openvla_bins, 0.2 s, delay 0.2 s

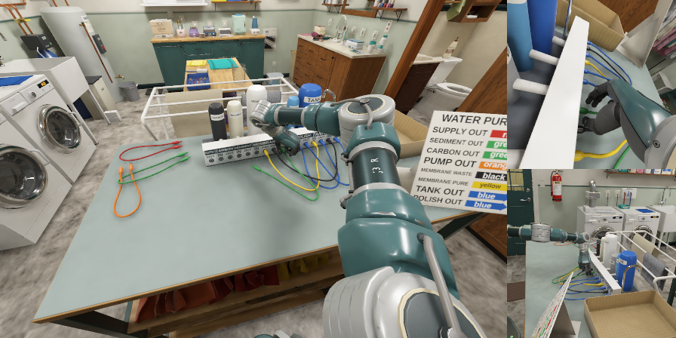R 134 -71 780, 0 61 79, 100 2 -1, 27, tips 15 26 124, 24 67 125, 6 69 125, -10 40 65, -22 40 59. Base. Head -36 43. Camera 1380, 0 -73 -68

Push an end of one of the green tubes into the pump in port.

135 133 105 122 110 113 81 128 129 128 128 128 128 128 128 128 128 128 128 129 127 129 128 128 128 128 128
